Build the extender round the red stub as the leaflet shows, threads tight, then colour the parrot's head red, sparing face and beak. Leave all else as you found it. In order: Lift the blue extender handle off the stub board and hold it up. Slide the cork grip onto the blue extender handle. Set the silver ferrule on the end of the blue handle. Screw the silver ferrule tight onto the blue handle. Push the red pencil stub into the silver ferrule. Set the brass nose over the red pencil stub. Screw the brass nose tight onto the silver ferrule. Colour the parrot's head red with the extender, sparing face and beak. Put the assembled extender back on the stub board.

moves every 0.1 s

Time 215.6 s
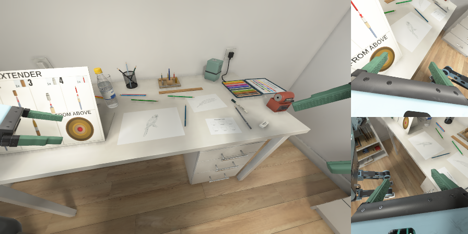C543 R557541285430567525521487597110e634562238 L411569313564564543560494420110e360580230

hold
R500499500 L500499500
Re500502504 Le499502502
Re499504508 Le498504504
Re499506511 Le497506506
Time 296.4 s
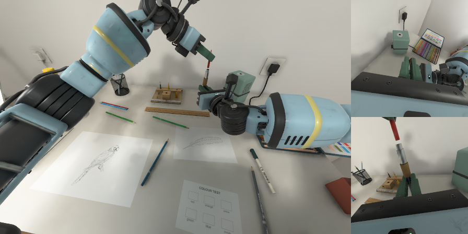C543 R528562363478509597598500522010e605535274 L532532360581556518522499402006e437539304

L503501498495500515500
L504502498495500518500
L502503500496500517500
L501503500498500511500
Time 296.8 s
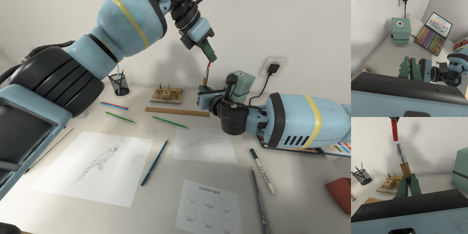C543 R528562363478509597598500522010e605535274 L533533359565575513522497402006e449526301

L500503500
L501502501
L502501501
L504500500
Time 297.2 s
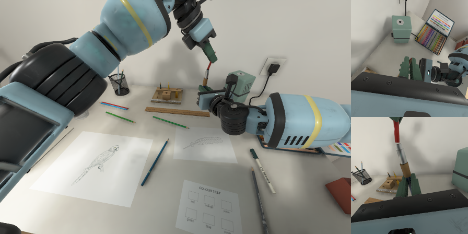C543 R528562363478509597598500522010e605535274 L534533359564576513522498403006e451525301

L503500501500500499500
L500500500502500492500
L496500499503500485500
L493500499504500482500
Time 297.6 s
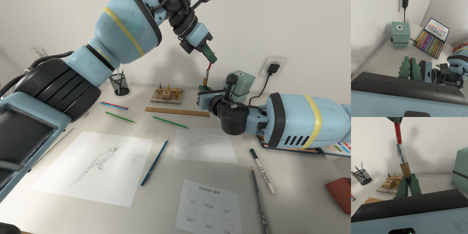C543 R528562363478509597597500522010e605535274 L533533359574565515522498403006e445531303

L495499499504500483500
L497501498502500490500
L498502499
L499505500
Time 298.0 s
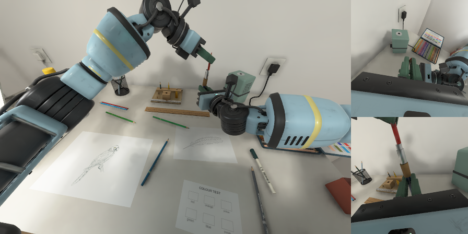C543 R528562363478509597597500522010e605535274 L532533359582555517522498402006e436540304

L499507501
L499509501
L499511501
L500511501
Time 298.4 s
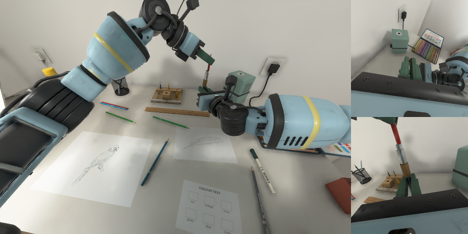C543 R528563363478510597597500522010e605535274 L532534359583554517522498402006e435541304

hold
hold
hold
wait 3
L500505501
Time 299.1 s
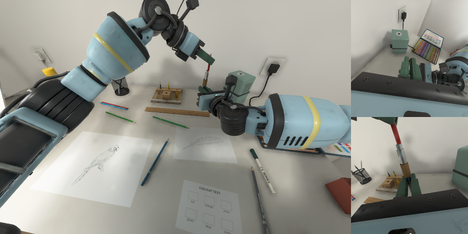C543 R528563363478509597597500522010e605535274 L532534359583553517522498402006e435542304

L499501501
L500497501
L500495501
hold
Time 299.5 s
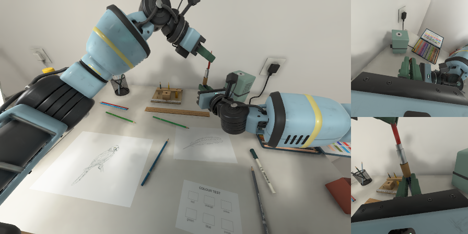C543 R528561364478508597598500522010e605534274 L532532359582555517522498402006e437539304

L500498500
hold
hold
L500500500
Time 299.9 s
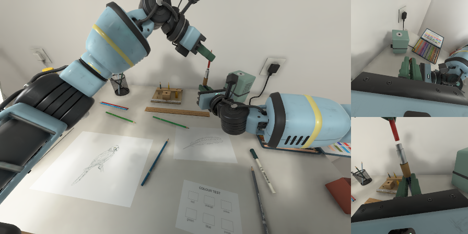C543 R528562363478508597598500522010e605535274 L532531359581555517522498402006e437538304

hold
hold
L501501503498500507500
L501502505497500515500
L502502502497500518500
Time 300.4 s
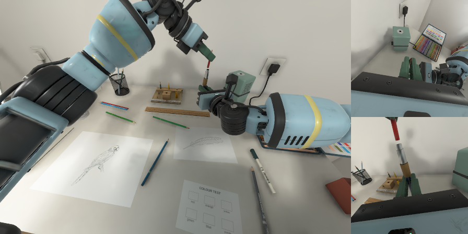C543 R528562363478509597598500522010e605535274 L532532360575564515522498402006e443532303

L502503501497500517500
L501503501498500510500
L500503500
L500502501
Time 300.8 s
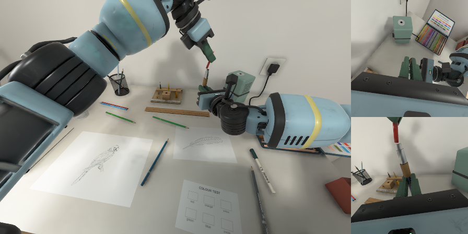C543 R528562363478509597598500522010e605535274 L533534360564576513522498402006e451525301

L502501501500500500500
L504500500
L503500500500500499500
L500500500502499493500
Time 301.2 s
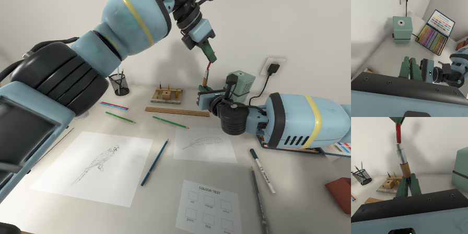C543 R528562363478509597598500522010e605535274 L534534361564575513522498402006e452525300

L497500500503499486500
L494500499503500482500
L494500498503501483500
L496501498502500489500
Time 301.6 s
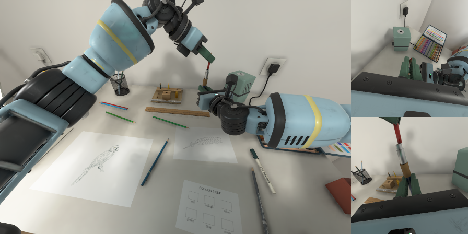C543 R528562363478509597597500522010e605535274 L532533360580558517522498403006e438538304

L498503499
L500505499
L500508499500501501500
L500511499
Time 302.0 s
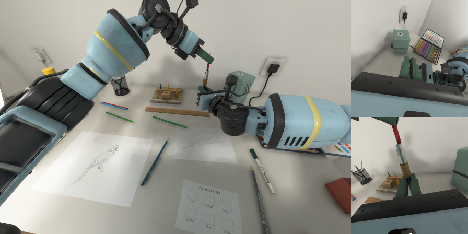C543 R528563363478509597597500522010e605535274 L531534360582554518522499403006e436541304

L500512499
L500511499
hold
hold
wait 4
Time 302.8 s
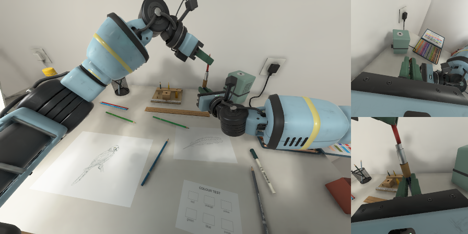C543 R528564363478510597597500522010e605535274 L531535360583553518522499402006e435542304

L501504500
L501499500
L500496498498500503500
L500497498497500503500
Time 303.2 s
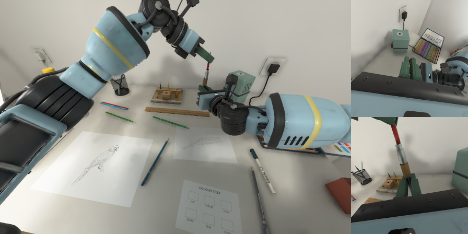C543 R528562363478508597598500522010e605535274 L531533360581555517522498402006e436539304

L500498499497500502500
hold
hold
hold
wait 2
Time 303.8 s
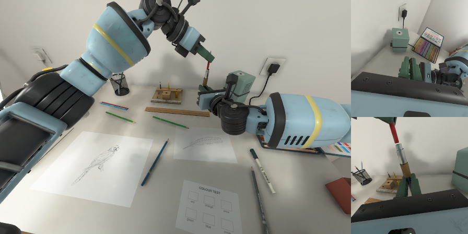C543 R528562363478509597598500522010e605535274 L531532359581557516522496403006e437538304

hold
L501500499501500506500
L503500499501500511500
L504499500499500514500
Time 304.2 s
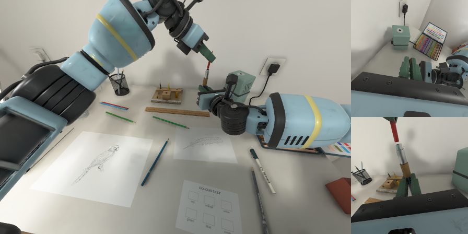C543 R528562363478509597598500522010e605535274 L532533359574565516522499402006e440534304

L503501501497500514500
L502501500498500509500
L500502500
L499502501
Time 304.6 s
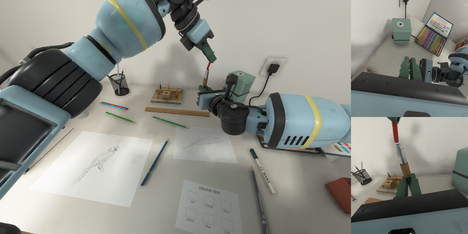C543 R528562363478509597598500522010e605535274 L533533359567573514522499402006e448527302

hold
hold
L500501499
hold
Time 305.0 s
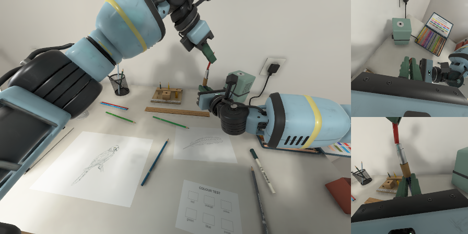C543 R528562363478509597598500522010e605535274 L533534359567573514522499402006e447528302

hold
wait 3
L500500501
hold
L501500500
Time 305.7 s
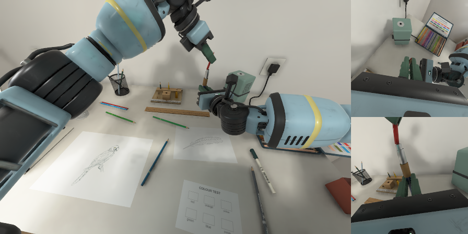C543 R528562363478509597598500522010e605535274 L533534359567573514522499402006e447528302

L501501500
L501501500
L501501501
hold
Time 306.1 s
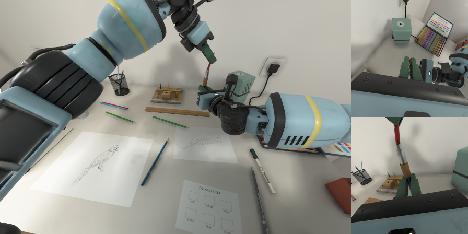C543 R528562363478509597598500522010e605535274 L533534360567573514522499402006e448528302

L501500500
L501500500501500499500
L501501500501500498500
hold
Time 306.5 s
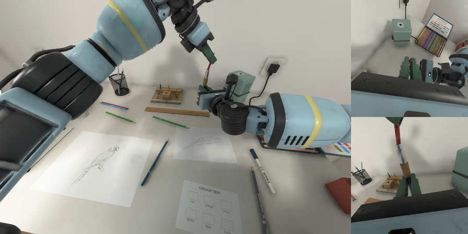C543 R528562363478509597598501522010e605535274 L533534360568572515522499402006e447528302

hold
hold
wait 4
L499500500501500494500
L498500499503500489500
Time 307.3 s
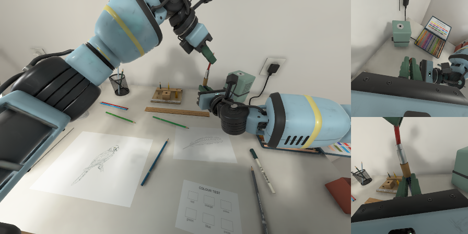C543 R528562363478509597598501522010e605535274 L533534360572568516522499403006e445530303

L497501499503500486500
L497501499503500487500
L498502499502500492500
L500503500
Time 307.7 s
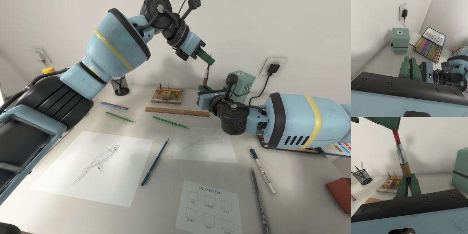C543 R528562363478509597598500522010e605535274 L532535359581556518522499403006e436540304

L501503500
L501504500e502506500
L500505500
L500504500
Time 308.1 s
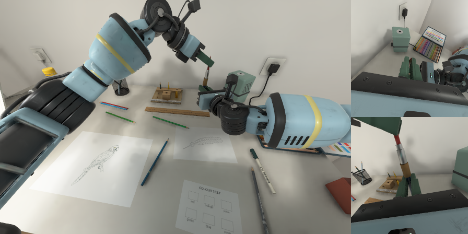C543 R528562363478509597598500522010e605535274 L532536359581556518522499403006e436542304

L500503500
hold
hold
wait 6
L501500500500500500526
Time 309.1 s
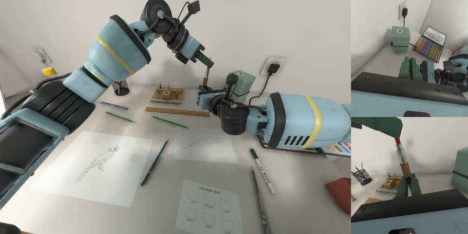C543 R528562363478509597598500522010e605535274 L532537359581556518522499403006e436542304

hold
hold
hold
hold
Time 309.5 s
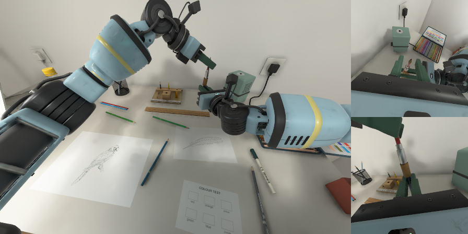C543 R528562363478509597598500522010e605535274 L532537359581556518522499403032e436542304

hold
L497498500
L492493499
L489488497
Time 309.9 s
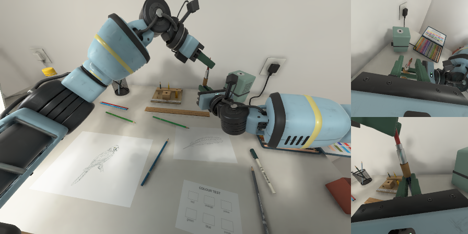C543 R528562363478509597597500522010e605535274 L530536359581556518523499403032e435542304

L488486496
L484493501499495501500
L479507509497486504500
L476524517495476506500
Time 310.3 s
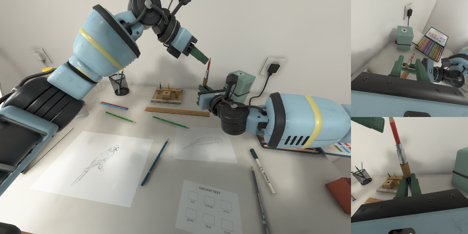C543 R528562363478509597597500522010e605535274 L523534360577558525532498405032e429540304

L475539524494467508500
L474549528495461507500
L473550529497459505500
L472549528500459503500
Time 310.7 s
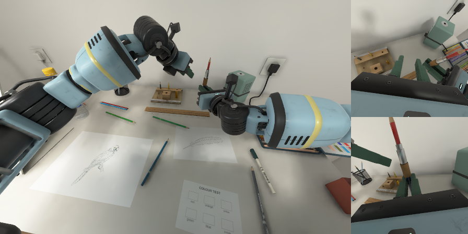C543 R528562363478509597598500522010e605535274 L512553372548568556577497436032e424543303

L472548527502459502500
L477544524504465500500
L484537520504476500500
L491526514502486500500
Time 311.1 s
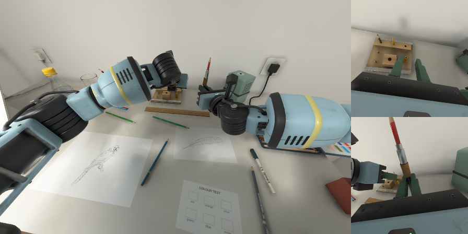C543 R528562363478509597598500522010e605535274 L502572382514565575598500481032e428551303

L497511506501494500500
hold
hold
hold
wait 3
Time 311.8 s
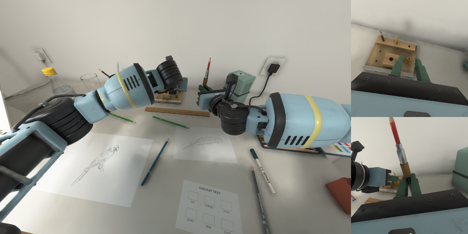C543 R528562363478509597598500522010e605535274 L501575384510564576599500487032e430552303

L501509504500500500490
L502517508
L502520510
L501517509
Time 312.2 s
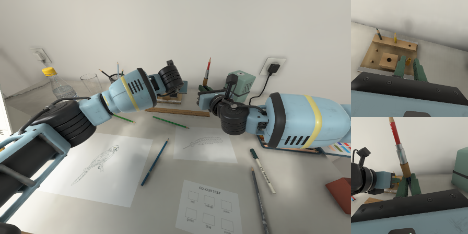C543 R528562363478509597598500522010e605535274 L502580387510564576599500487022e432554303

L501516508
L501514507
L501509504
L500503501
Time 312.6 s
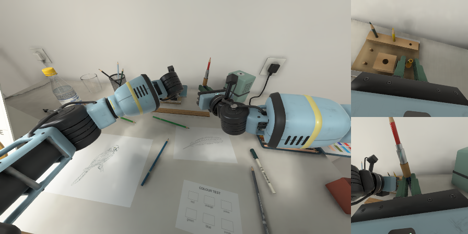C543 R528562363478509597598500522010e605535274 L502586390510565576599500487022e434557303

hold
hold
L500500500500500500478
hold
hold
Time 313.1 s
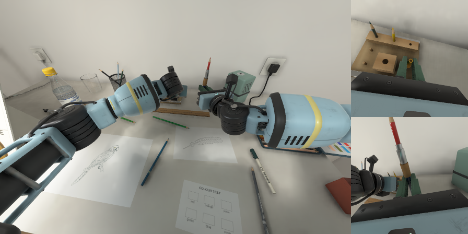C543 R528562363478509597598500522010e605535274 L502586390510564576599500487014e434557303

hold
L500499500
L500490500
L500480499500501500500
L502471496498505501500
